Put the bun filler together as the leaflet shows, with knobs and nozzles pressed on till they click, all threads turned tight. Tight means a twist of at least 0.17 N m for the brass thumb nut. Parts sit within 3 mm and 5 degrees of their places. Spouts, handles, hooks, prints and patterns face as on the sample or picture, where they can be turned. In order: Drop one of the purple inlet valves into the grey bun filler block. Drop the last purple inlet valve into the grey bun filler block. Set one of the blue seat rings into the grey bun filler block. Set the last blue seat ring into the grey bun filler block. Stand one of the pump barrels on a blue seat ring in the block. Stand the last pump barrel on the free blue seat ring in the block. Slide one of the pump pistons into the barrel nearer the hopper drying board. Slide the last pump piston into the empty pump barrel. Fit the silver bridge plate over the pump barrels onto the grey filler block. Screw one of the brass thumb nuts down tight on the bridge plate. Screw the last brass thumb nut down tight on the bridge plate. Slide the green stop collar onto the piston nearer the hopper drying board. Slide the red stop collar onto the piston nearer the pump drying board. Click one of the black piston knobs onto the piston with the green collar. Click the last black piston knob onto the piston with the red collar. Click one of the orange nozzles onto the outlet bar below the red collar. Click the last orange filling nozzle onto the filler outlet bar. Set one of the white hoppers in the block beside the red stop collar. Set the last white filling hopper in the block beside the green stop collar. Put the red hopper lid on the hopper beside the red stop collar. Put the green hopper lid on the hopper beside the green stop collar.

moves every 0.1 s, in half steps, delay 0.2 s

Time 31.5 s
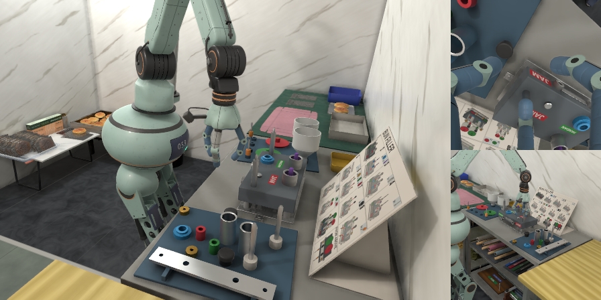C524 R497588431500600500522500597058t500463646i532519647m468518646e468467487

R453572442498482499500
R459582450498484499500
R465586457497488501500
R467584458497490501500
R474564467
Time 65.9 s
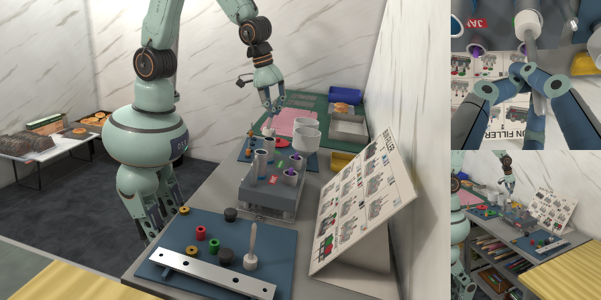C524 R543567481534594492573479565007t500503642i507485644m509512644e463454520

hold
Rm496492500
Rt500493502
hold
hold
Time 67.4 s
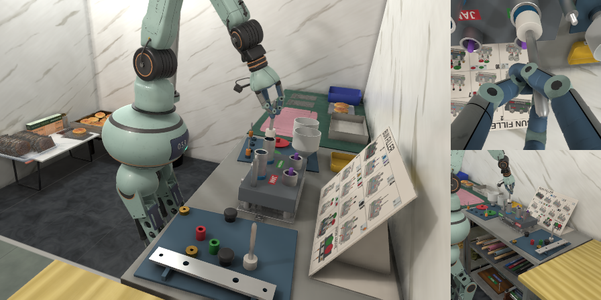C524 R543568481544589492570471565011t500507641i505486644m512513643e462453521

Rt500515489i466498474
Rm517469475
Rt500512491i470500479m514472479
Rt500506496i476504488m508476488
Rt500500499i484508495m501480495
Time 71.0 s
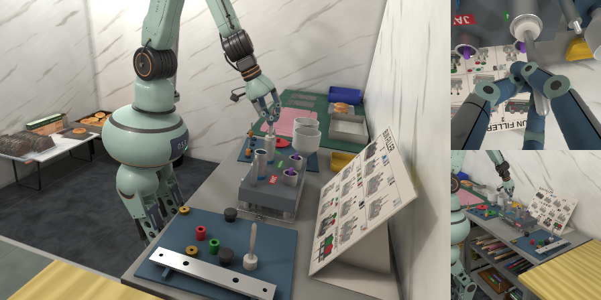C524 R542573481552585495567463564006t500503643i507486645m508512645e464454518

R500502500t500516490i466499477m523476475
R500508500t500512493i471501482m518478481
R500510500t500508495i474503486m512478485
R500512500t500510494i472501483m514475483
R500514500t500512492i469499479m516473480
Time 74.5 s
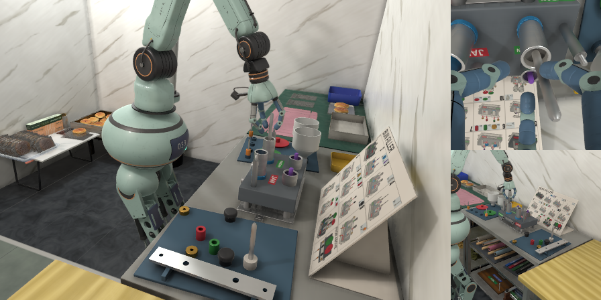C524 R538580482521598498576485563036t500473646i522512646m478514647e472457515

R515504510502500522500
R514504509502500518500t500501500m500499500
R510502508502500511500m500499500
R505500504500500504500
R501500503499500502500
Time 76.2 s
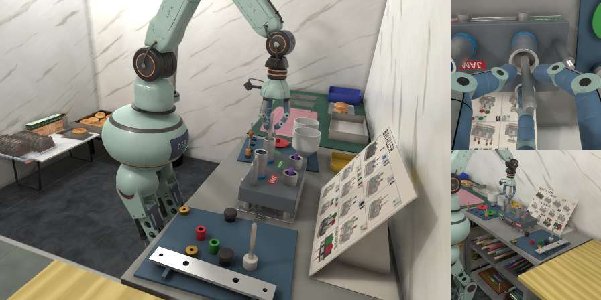C524 R541579485500600500577500563018t500482647i515508647m486508647e480461515

Rt500505500i496497500
Rt500503499i497498499m504498498
Rt500507496i491495495m509494494
Rt500510494i487493492m514492491
Rt500509495i488493492m512493492
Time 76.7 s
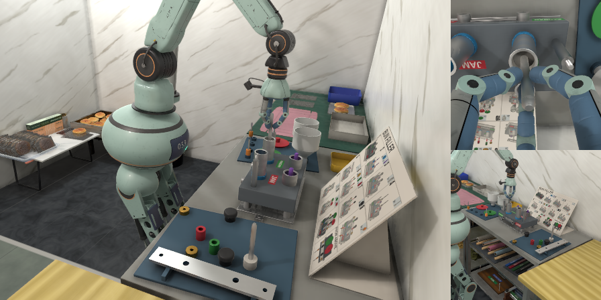C524 R541579485500600500577500563007t500488646i511506647m491506647e480461515

R500500500t500511494i486492491m514492491
R501508498
R500516494t500511494i486492491m515491490
R500522494t500512494i485492491
R501526496t500513492i483491489m517490488
R501526498t500514492i482490488m518489487
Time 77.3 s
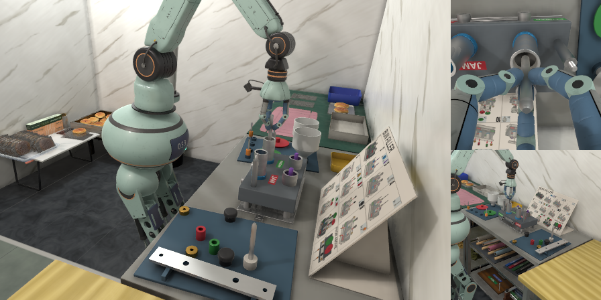C524 R541581484500600500578500563006t500489646i510506646m491505646e482462514

R500526500
R500524500
R500518500
R500512500
hold
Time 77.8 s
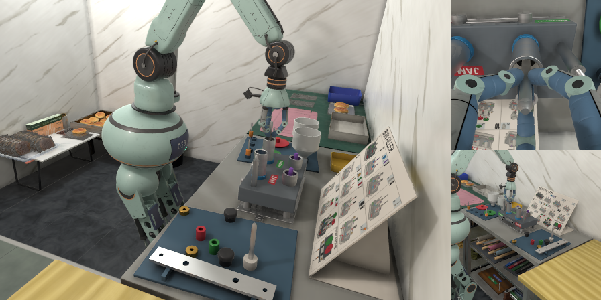C524 R541586484500600500578500563005t500489646i510506645m491505646e484464512

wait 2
R501502498t500507497i491495495m509495495
R501498498t500499500i499500500m501500500
R500496500t500498500i502501500m498501500
R500492500t500496500i503502500m497502500
R500480500t500493500i506504500m493504500
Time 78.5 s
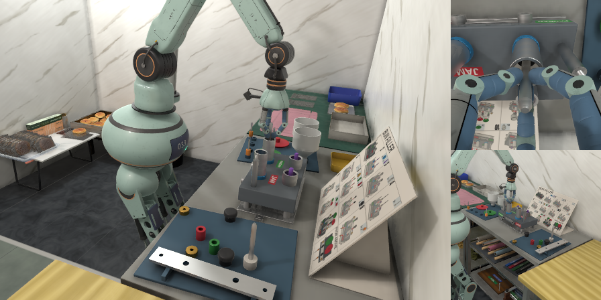C524 R541586484500600500578500563009t500487646i511506646m490506647e484464512

R500464500t500493500i506504500m492504500
R500440500t500496500m494503500
R500422494
R492426463i501500501
R486442429
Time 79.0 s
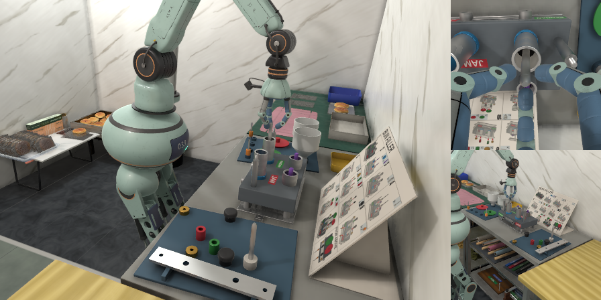C524 R541573484500600500577500563024t500480646i517510646m482510646e478460515

R483462404t500500501
R480482399
R480500394
R482512395500502500500
R481524397
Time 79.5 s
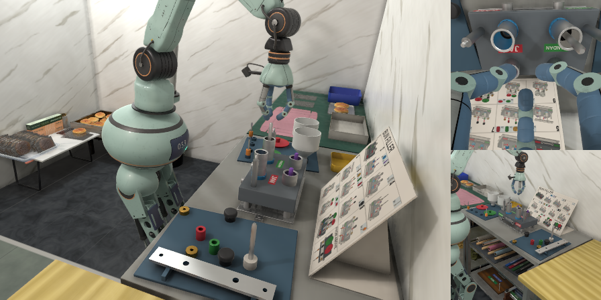C524 R536565459500600500577500563025t500480647i518510647m482510646e476461507

R480530399
R479534401
R479534401
R479534401
R481536401497502501500
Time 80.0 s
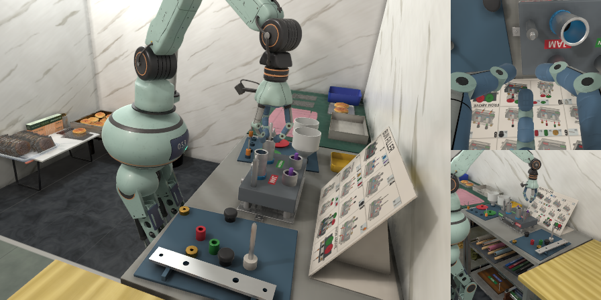C524 R531572431500600501578499563025t500480647i518510647m482510646e480471490

R482538399
R481538401
R481542403
R482544406
R484548406
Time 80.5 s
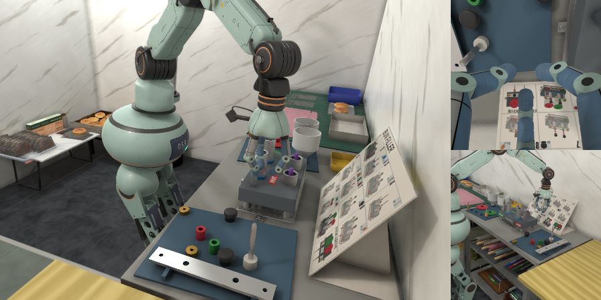C524 R525583404499600501578500562025t500480647i518510647m482510646e483488472

R485546413
R487538433
R490526453
R494514476
R500504494
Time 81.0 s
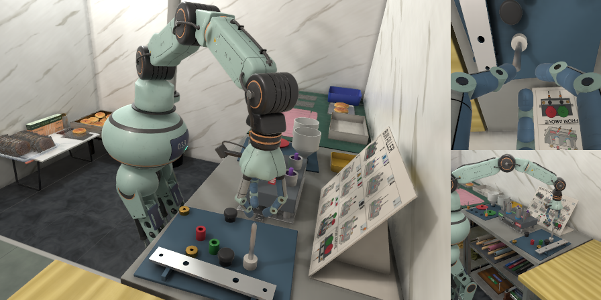C524 R521593383499600501578500562025t500480647i518510647m482510646e482509457

hold
hold
R500522500
R500542500
R500556500
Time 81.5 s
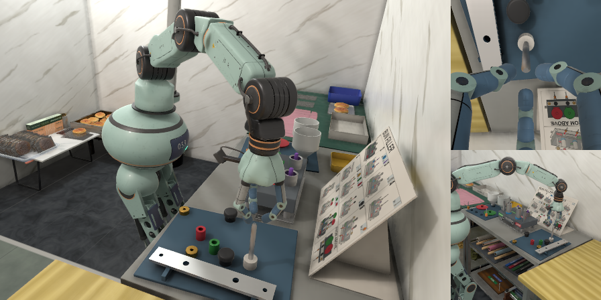C524 R521595382500600500578500562025t500480647i518510647m482510646e482511457

R502558501
R501550503
R500532500
R500516500
R500506500
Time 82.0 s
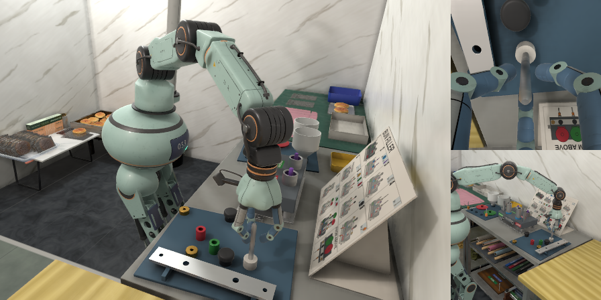C524 R521609382499600500578500562025t500480647i518510647m482510646e483517455

hold
hold
R498500499t500506500i495497500m504498501
R498502499
Rt500506499m504498500
Rt500506500i495497500m505497500
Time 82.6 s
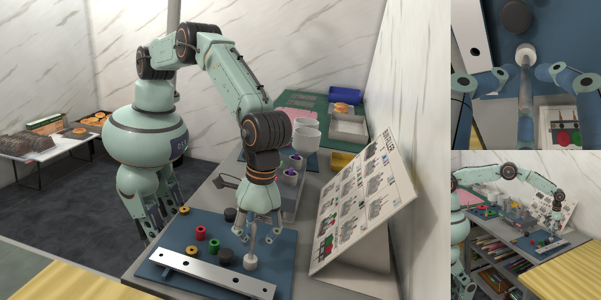C524 R521610382500600500578500562018t500484647i515509647m484509647e483517455

Rt500505500i495497500m505497500
Rm505497500
Rt500503498i496498497m504498497
Rt500507495i490494493m509495493
Rm509495494
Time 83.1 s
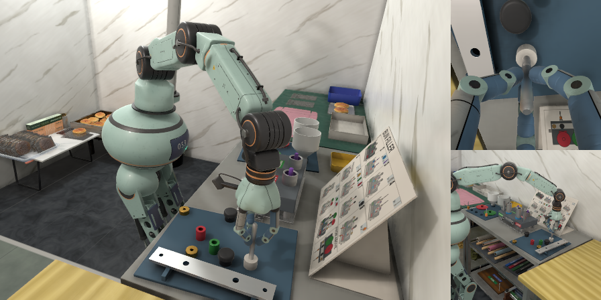C524 R521610382500600500578500562009t500489647i511506648m489506647e483517455

R500498500t500507496
R500488500t500509496i488493493m511494494
R501474503t500510495i487493492m512493493
R503458516
R503446533
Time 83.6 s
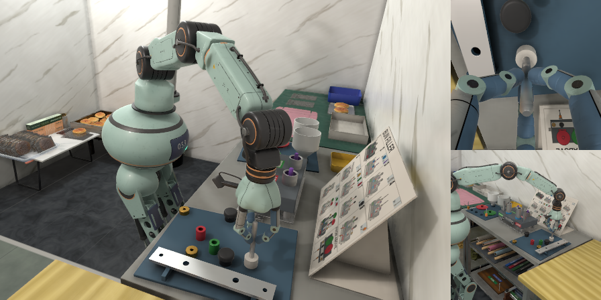C524 R521607382500600500578500562006t500490646i510506646m489506646e483515455

R508434554t500511494i485491491m514492491
R509430572t500513493i484490489m516491490
R510430581t500514492i482489488m518490488
R510432581502498501500
R511436579
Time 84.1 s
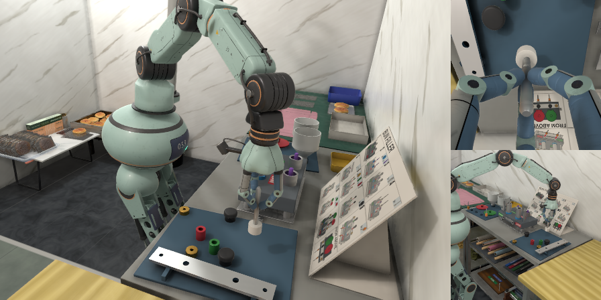C524 R523590398500600499578501562006t500490646i510505646m490506646e483493467

R512434581
R510434581
R510432583502498501500
R512434581
R512440581
